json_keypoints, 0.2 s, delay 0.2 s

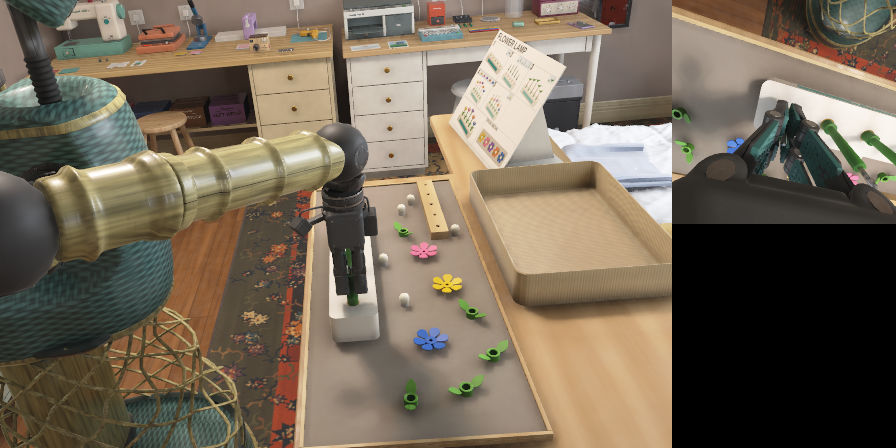R 589 -285 100, 0 0 -100, 0 100 0, 3. Base. Camera 615 -1110 673, -4 87 -49, 100 0 -9
{"arm": {"points": [588.5, -284.9, 219.6, 588.8, -296.1, 99.6, 588.7, -272.9, 99.7]}, "base": [0.0, 0.0, 0.000]}

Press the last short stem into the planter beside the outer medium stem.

{"arm": {"points": [588.5, -284.2, 219.3, 588.8, -305.0, 99.3, 588.7, -262.9, 99.3]}}
